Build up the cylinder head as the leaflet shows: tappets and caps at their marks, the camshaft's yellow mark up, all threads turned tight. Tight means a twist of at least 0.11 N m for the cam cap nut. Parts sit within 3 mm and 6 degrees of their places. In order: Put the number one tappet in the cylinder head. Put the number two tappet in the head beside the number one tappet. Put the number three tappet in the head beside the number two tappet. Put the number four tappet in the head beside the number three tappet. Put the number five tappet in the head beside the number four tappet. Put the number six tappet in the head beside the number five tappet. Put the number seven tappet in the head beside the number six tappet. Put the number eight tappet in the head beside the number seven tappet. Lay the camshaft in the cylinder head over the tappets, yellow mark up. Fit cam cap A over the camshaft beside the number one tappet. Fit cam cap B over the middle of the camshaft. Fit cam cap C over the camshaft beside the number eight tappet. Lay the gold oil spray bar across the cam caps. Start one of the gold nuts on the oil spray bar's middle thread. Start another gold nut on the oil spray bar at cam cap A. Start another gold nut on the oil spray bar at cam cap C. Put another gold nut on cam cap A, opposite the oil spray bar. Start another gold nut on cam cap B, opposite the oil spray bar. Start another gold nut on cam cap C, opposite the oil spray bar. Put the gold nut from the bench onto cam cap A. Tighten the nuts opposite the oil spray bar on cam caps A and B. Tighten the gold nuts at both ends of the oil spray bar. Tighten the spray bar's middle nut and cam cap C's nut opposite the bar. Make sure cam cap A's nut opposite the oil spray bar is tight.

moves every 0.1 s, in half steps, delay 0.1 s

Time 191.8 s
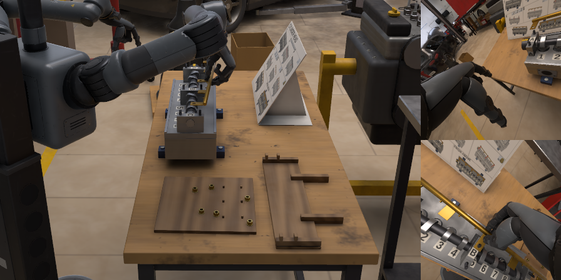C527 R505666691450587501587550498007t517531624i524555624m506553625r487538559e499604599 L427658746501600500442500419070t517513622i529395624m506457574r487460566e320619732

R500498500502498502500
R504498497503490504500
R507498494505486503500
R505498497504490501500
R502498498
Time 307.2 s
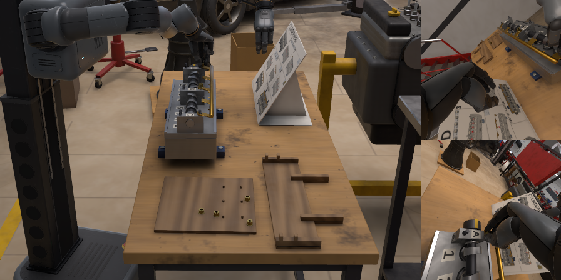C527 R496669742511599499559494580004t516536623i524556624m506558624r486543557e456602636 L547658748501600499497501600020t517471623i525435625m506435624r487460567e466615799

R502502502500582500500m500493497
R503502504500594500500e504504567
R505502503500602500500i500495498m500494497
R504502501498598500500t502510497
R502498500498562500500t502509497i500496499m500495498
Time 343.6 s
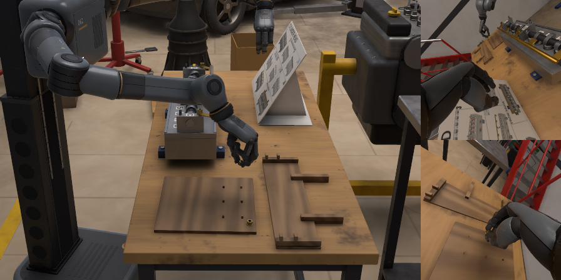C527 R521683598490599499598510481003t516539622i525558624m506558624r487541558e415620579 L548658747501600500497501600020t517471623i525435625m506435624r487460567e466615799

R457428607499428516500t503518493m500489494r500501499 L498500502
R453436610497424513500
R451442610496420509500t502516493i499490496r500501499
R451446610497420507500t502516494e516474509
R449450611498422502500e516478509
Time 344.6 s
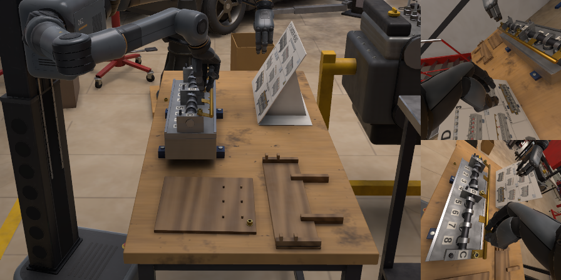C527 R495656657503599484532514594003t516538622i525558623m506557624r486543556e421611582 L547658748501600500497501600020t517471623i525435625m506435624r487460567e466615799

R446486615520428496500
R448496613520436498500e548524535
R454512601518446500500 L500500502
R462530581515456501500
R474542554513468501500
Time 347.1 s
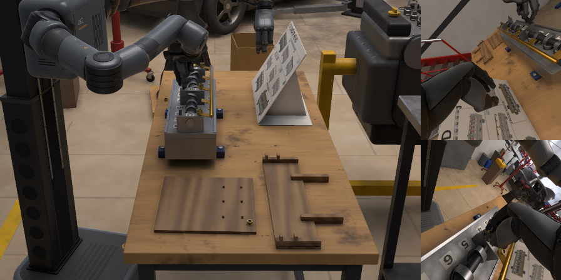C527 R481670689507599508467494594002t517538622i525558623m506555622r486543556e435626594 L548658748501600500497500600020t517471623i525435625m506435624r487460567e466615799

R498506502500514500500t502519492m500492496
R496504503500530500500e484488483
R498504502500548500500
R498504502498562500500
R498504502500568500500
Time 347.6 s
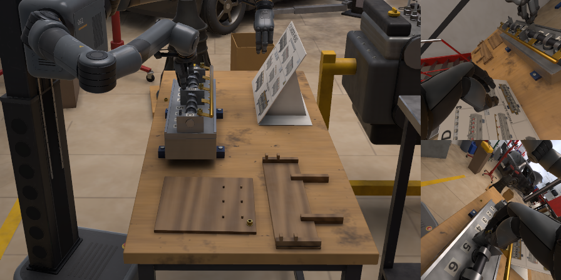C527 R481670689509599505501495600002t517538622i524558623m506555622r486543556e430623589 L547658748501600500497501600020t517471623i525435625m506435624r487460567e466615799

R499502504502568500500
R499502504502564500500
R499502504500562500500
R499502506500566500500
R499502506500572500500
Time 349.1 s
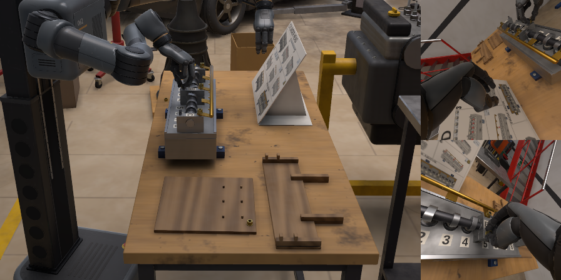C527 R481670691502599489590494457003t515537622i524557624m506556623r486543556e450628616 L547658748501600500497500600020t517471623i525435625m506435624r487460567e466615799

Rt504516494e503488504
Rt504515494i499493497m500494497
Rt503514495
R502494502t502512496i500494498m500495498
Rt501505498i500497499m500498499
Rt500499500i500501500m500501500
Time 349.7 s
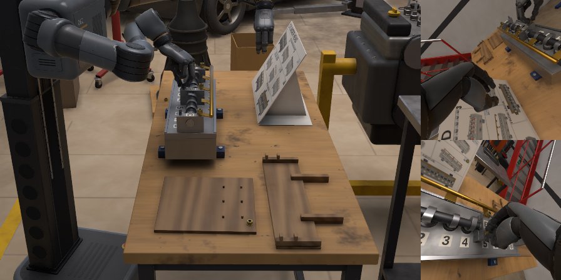C527 R481670690501599489590494457004t516536623i524557624m506556623r486543556e450627616 L548658748501600500497500600020t517471623i525435625m506435624r487460567e466615799

hold
Rt500499500i500502500m500502500
Rt500499500i500502500m500502500
Rt500496500i500505500m500505500
Rt501494500m500507500r500499505
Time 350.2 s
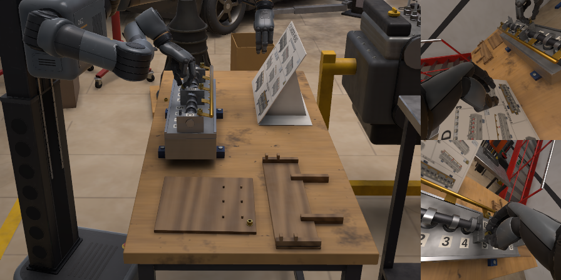C527 R481669691502599489590494457010t516533623i525561624m506560624r486543556e450627616 L547658748501600499497501600020t517471623i525435625m506435624r487460567e466615799

Ri500504501m500507501r500497506
R500500498i500503501m500503501r500498507
Rr500499505
Rr500500504
R500498500t500500501
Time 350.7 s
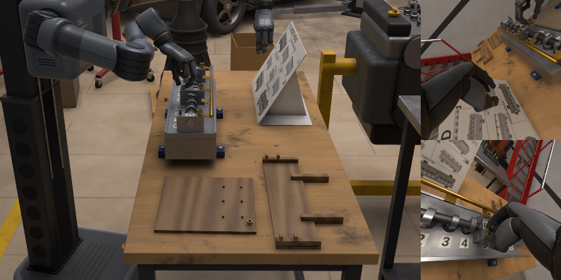C527 R481669691502599489590494457020t517528623i525565625m506565625r487540565e450627616 L547658748501600499497501600020t517471623i525435625m506435624r487460567e466615799

R500478498e504470499
R501452496e504436491
R510442469500496500500e492434469
R522446436500494500500e470454435
R532464406502492502500e446478407
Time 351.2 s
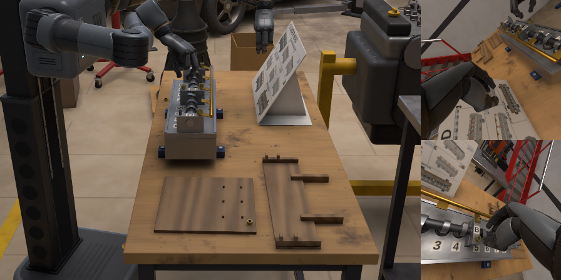C527 R484658684502599489591493459020t516528624i525565625m506565624r487540566e447615608 L547658748501600499497501600020t517471623i525435625m506435624r487460567e466615799

R539486384504490501500e421488394
R542506375502488500500e408490399
R542518375502486500500
R540524377502486502500
R542526379502486502500
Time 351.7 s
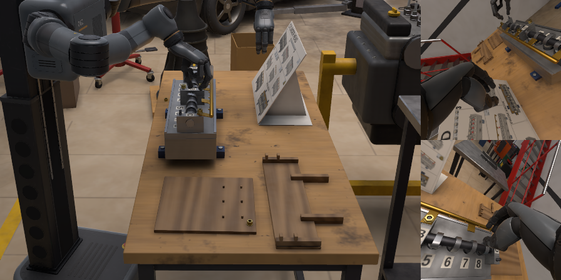C527 R494659651502600492595496470020t516528624i525565625m506565624r487540566e423613583 L548658748501600499497501600020t517471623i525435625m506435624r487460567e466616799

R543532381502486500500e415490456
R542536379504486499500e426488470
R540538379504486499500e436492476
R541540381502486502500
R541540381502484502500
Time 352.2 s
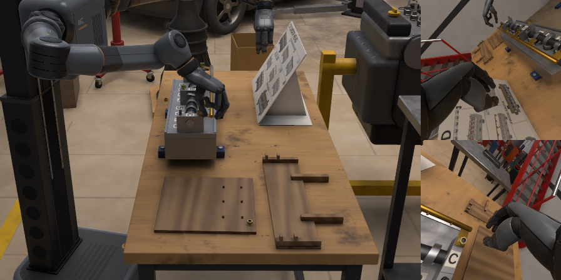C527 R506669618502600495599497483020t516528624i525565625m506565625r487540566e404611575 L547658748501600499497501600020t517471623i525435625m506435624r487460567e466615799

R541542383504484499500
R541546383504486499500
R539548384502486502500
R539548384502486502500
R540550386502488500500e535518509
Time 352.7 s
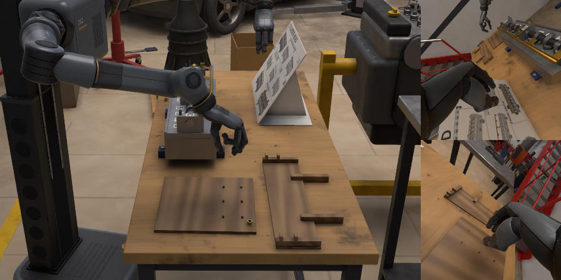C527 R516681585501600498600499498020t516528624i525565625m506565625r487540566e404614575 L547658748501600500497501600020t517471623i525435625m506435624r487460567e466615799

R539550390500490500500
R537548394500490500500
R534546409500490500500
R530542426500492500500
R522538447500494500500
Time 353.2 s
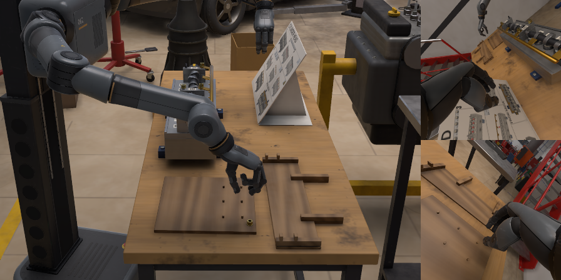C527 R525694558500600500600500506020t516528624i525565625m506565625r487540566e419624582 L548658748501600500497500600020t517471623i525435625m506435624r487460567e466615799

R515534462500496500500
R506520478
R500506492
R498500498498500500500
hold
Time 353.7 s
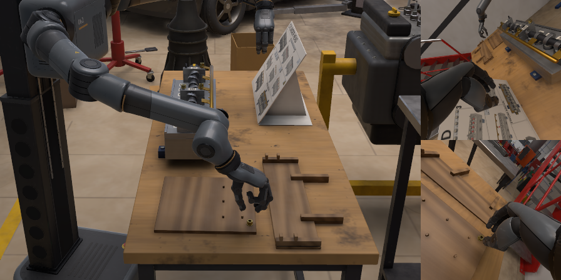C527 R527699553500600500600500508020t516528624i525565625m506565625r487540566e426628587 L548658748501600500497501600020t517471623i525435625m506435624r487460567e466615799

R500500500
hold
R502500500500510500500
R500504500500534500500
R500508498500554500500
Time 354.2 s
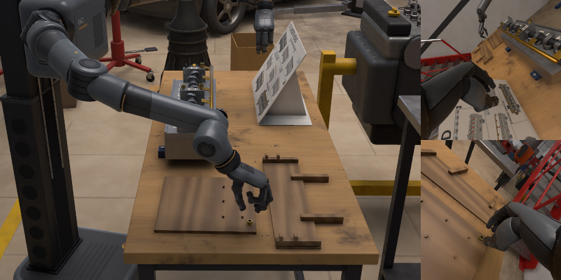C527 R527699553500600499600500497020t516528624i525565625m506565625r487540566e424627585 L548658748501600500497501600020t517471623i525435625m506435624r487460567e466615799

R498510502500560500500
R501510504500562500500
R505510503500564498500
R504512501500570498500
R502518502500564498500
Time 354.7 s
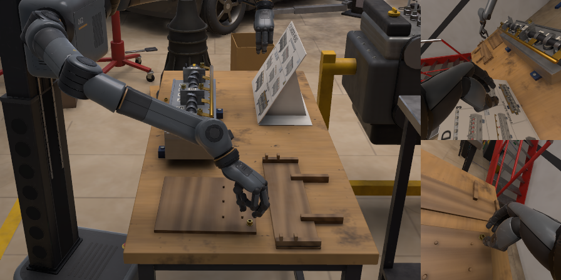C527 R528702553500600500581500441020t516528624i525565625m506565625r487540566e422627584 L548658748501600500497501600020t517471623i525435625m506435624r487460567e466615799

R502526500500536498500
R502532500
R500530498
R498520498500500500500
hold
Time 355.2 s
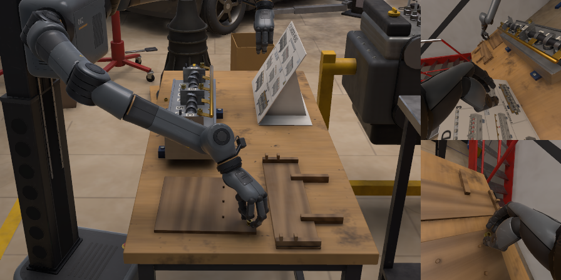C527 R528709553500600499571499429020t516528624i525565625m506565625r487540566e425632587 L548658748501600500497500600020t517471623i525435625m506435624r487460567e466615799

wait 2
R500500500
Rt500506500i500495500m500496500
R500502500m500495500
Rt500506500i499494500m500495500
R500504500t500505500i500495500m500495500
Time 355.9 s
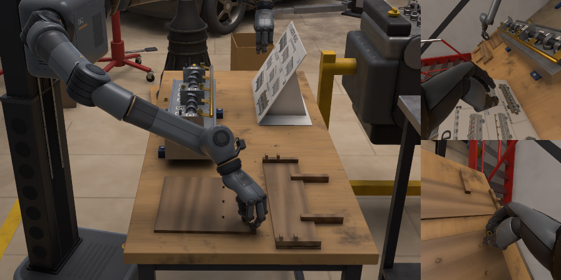C527 R528709553501600499571499429012t516533624i525561625m506561625r487540566e425632587 L547658748501600500497501600020t517471623i525435625m506435624r487460567e466615799

Rt501507498i500497499m500497499 L500500500
R500504500t502515495i499493497m500494497r500500498
Rt502518493i499492497m500493496r500500497
Rt502515495
Rt502515494m500492496r500500497
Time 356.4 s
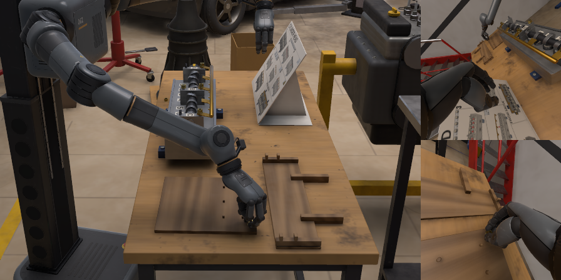C527 R528710553501600499571499429004t517538623i525558624m506559624r487540564e425632588 L547658748501600499497501600020t517471623i525435625m506435624r487460567e466615799

R500492500i499491497r500500497
R498468500500494502500t502514495i499492497 L500500500
R493442507503482505500r500500497 L500500498
R484430530506458511500t501513495
R475432548509440514500
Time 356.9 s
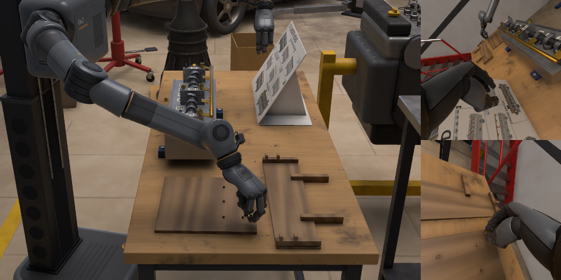C527 R527701555497600501577502437004t517538623i524558624m506559624r487540560e421625583 L548658748501600500497501600020t517471623i525435625m506435624r487460567e466615799

R471442557508432517500r500501498
R469452559506428519500
R470458563504424520500 L500500502
R470462563500422520500t502514495r500501499
R470464563497422517500
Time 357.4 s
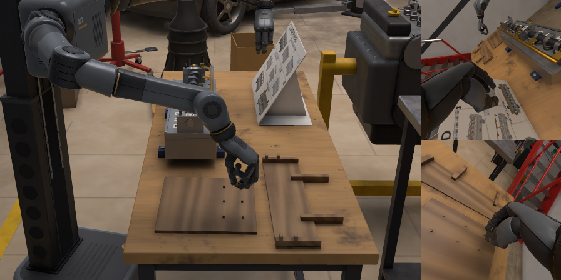C527 R518688570481598497598519497004t516538623i524558624m506559624r487541557e416617580 L547658748501600500497500600020t517471623i525435625m506435624r487460567e466615799

R468466564497422515500
R466470562496420511500e502482502 Le500500502
R465472560495420507500
R463472559495420505500 L502500498
R463472559496420503500
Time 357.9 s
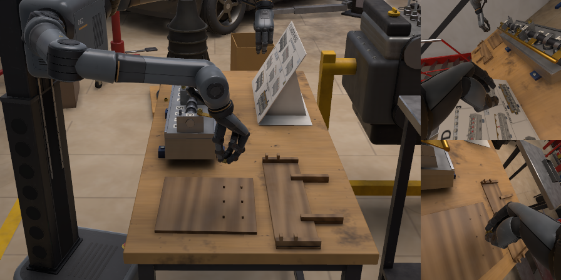C527 R510679587481595476572530562004t516538623i524558624m506559624r487542557e415613579 L547658748501600500497501600020t517471623i525435625m506435624r487460567e466615799

R465474558500420500500
R463476559504420499500e498492498
R463476557508420498500e496490499
R463474557510420498500e500494500
R463476557514420499500e502500502
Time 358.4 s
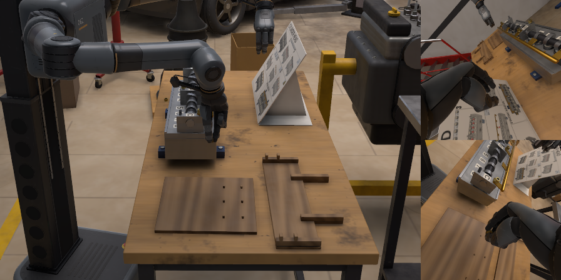C527 R501672602504596471511528595004t516538623i524558624m506559624r487542557e413610578 L548658748501600499497501600020t517471623i525435625m506435624r487460567e466615799

R463478557517422503500e513504505
R463478559518422507500e520504510
R466478562518422509500 L498500502
R465478566519422512500
R461480569519424514500
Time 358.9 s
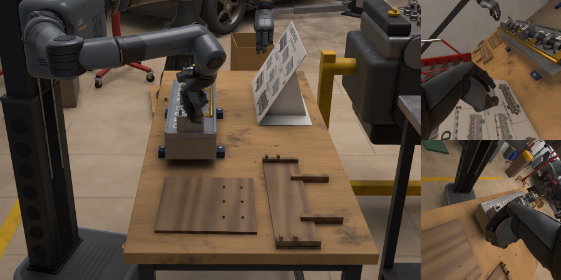C527 R491666619514599494442513580004t516538623i524558624m506559624r487542557e419612581 L547658748501600500497500600020t517471623i525435625m506435624r487460567e466615799

R462482571516428517500
R464488565511438516500e545508530
R472498551509456513500e535504521
R481506535506472509500
L500500498
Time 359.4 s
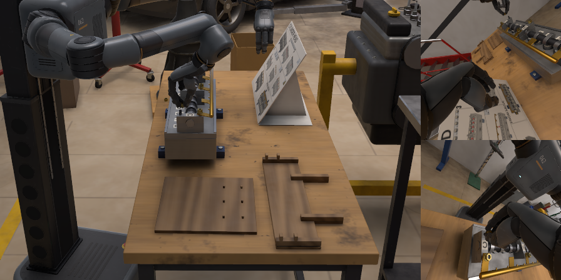C527 R482663636500600510408496538004t516538623i524558624m506559624r487542557e429614587 L547658748501600499497501600020t517471623i525435625m506435624r487460567e466615799

R498502502
L500498498
hold
R498504500i499491497m500491496r500501499
R498512500
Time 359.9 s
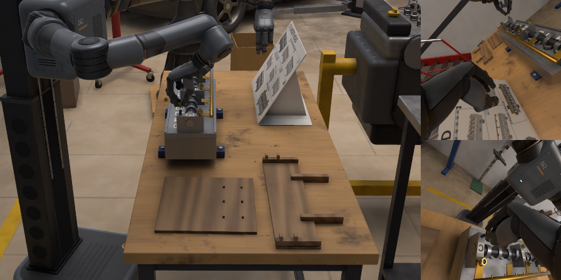C527 R481664637499599510407495535004t516538623i524558624m506559624r487542557e429615587 L547658748501600500497501600020t517471623i525435625m506435624r487460567e466615799

R500518498500498500500
R500516500
R500512500t503513496i499492497
R500512500
R500512500 L498500502
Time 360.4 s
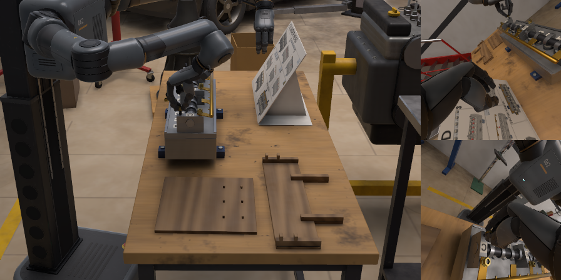C527 R481668637499599510406495535004t517538623i524558624m506558624r486543556e429617588 L548658748501600500497501600020t517471623i525435625m506435624r487460567e466615799

Rt502512496i499493497m500492496
Rt501511496m500493496 L500500500
hold
hold
R498502500t501513496
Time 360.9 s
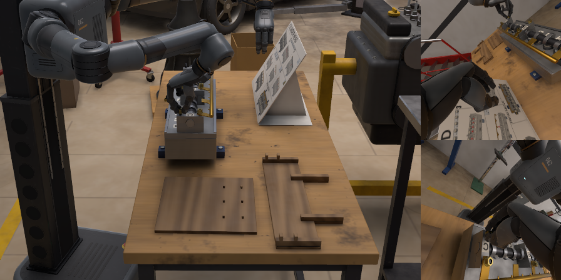C527 R481669637499599510406495535004t517537623i524557624m506558624r486543556e429617588 L548658748501600499497501600020t517471623i525435625m506435624r487460567e466615799

R498506500t502515495i499493497m500492496
R498508500498506500500
R498506500498514500500
R496506499500532500500t502516494 L500500498
R496506499500552500500t502517494i499493498m500491496e464494475
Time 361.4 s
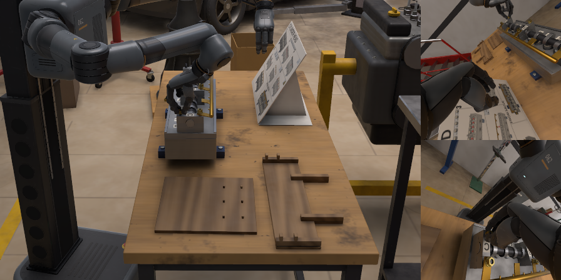C527 R481670637500600510409496542004t516537623i524557623m506558623r486543556e427617586 L547658748501600499497501600020t517471623i525435625m506435624r487460567e466615799

R496506499500574502500
R494504501500592500500t503518494
R494504501500602500500t503517494e411474457
R494506501500604500500 L500498500
R495506503500604500500t502515495m500492496 L500498502
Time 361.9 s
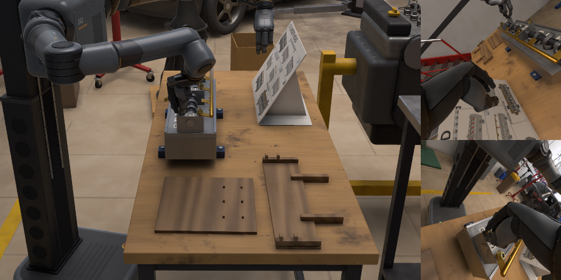C527 R480670637507599507465496594004t516537623i524557624m506558624r486543556e407611576 L547658747501600500498501600020t517471623i525435625m506435624r487460567e466615799

R496506503500602500500t502514495i500494498
R498506502502594500500t502513495
R498506502502582500500t503513496
R498506502502570502500
R500504502500560502500
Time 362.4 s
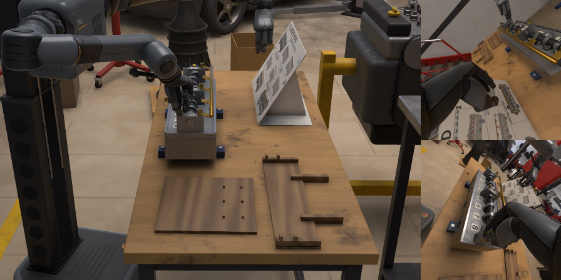C527 R480670637511599499548495588004t516537623i524557624m506558624r486543556e389603573 L547658748501600499497501600020t517471623i525435625m506435624r487460567e466615799

R500504502500552500500t502514495
R498504502500544500500
R498504500502532500500
R498506502502522500500e491538496
R499508506500516502500e494572491
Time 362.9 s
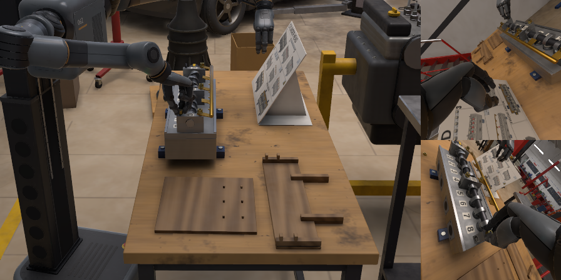C527 R480670637510599495578495562004t516537623i524557624m506558624r486543556e385606573 L547658748501600499497501600020t517471623i525435625m506435624r487460567e466615799

R499506504500514502500e495594495
R499506506500514500500e499556496
R499506504500516500500e494562501
R499504504500520502500e494620511
R498504502500522502500t504516495e498664531
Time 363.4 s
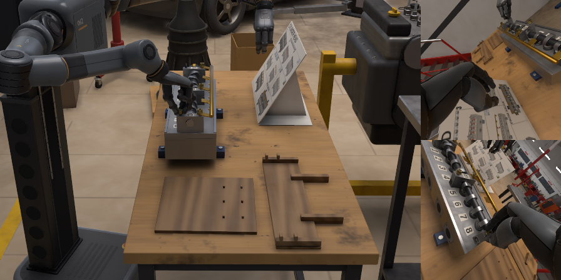C527 R480670638510599494586495551004t515536623i524556624m506558624r486543556e384628573 L547658748501600499497501600020t517471623i525435625m506435624r487460567e466615799

R498500500500518502500e502636538
R498496500e502580528
R500494502500502500500t504514495e503536516
hold
R498496500t503512496i500495498e505582546
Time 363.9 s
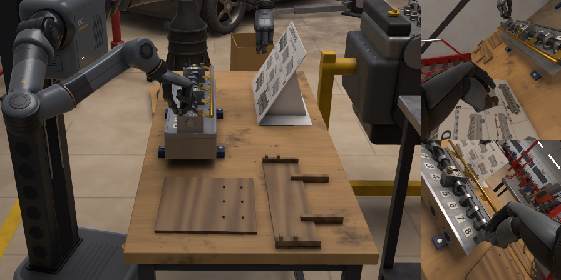C527 R480670638508599493591496542004t516537623i524556624m506559624r486543556e384648579 L548658748501600500497501600020t517471623i525435625m506435624r487460567e466615799

Re504570538
Rm500493497
Ri500494498
Rt502511496m500494497e509558543
Rt501504499i500498500m500497499e506544531
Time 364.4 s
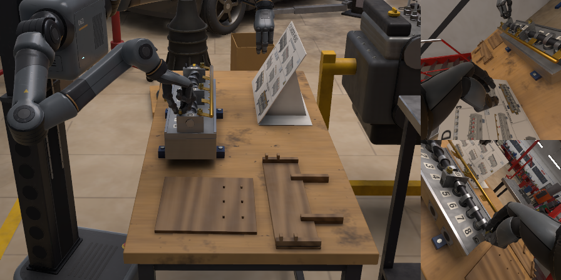C527 R480670638508599493591496542004t517537623i524557624m506558624r486543556e385662587 L548658748501600500497500600020t517471623i525435625m506435624r487460567e466615799

Rt500499500i500500499m500500499e501492494 L500500500
Rt500499500i500501500m500501500e498472480
Rt500499500i500502500m500502500
Rt500498500i500502500m500502500e498486490
Rt500495500i500505500m500504500r500500501
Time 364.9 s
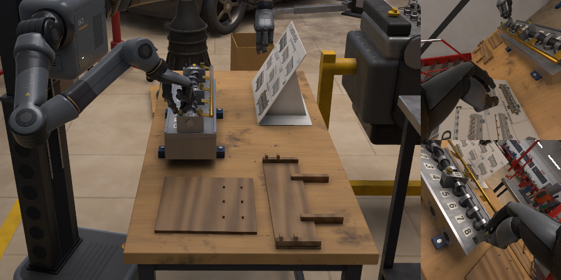C527 R480670638508599493591495542008t516535623i525559624m506560624r486543556e385659585 L548658748501600500497501600020t517471623i525435625m506435624r487460567e466615799

Rt500494500i501507500m500506500r500499505
Ri500505500m500507500e499492494
Rm500502500r500499505
Rr500499505
Rr500499505
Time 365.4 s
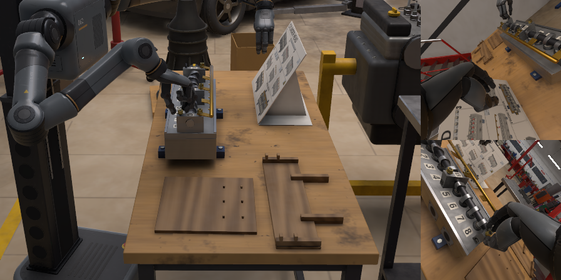C527 R479670638508599493591495542021t516529623i525566624m506567624r487542562e385658584 L548658748501600500497501600020t517471623i525435625m506435624r487460567e466615799

Rt501499500r500499504
R502482502 L498500502
R504462501500500502500
R526456499503500505500e549492500
R554460493506500507500e571490506
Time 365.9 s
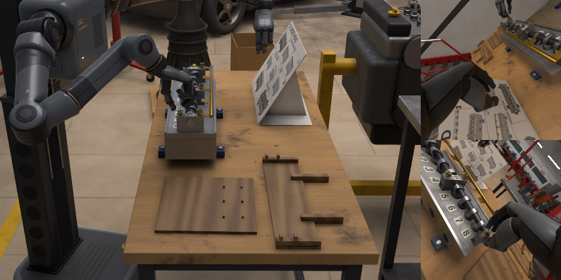C527 R480665638507600494591496542021t517528623i525566624m506566624r487540566e391656584 L547658748501600500497501600020t517471623i525435625m506435624r487460567e466615799

R570472492506500509500
R570486492506500509500
R558496494506500507500
R542500493503500504500e541518528 L500498498
R524500495e522514520
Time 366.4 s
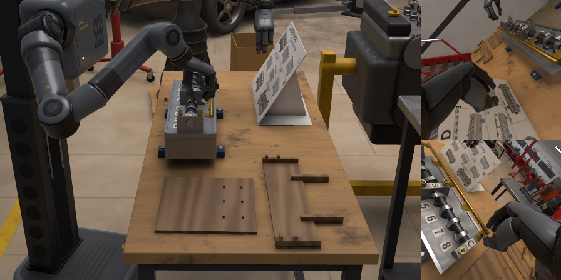C527 R497660636499600499591501542021t517528623i525566624m506566624r487540566e408655588 L548658748501600500497500600020t517471623i525435625m506435624r487460567e466615799

Re506496501
hold
hold
R500500502e496488491 L498498502
L498500502 B494500507
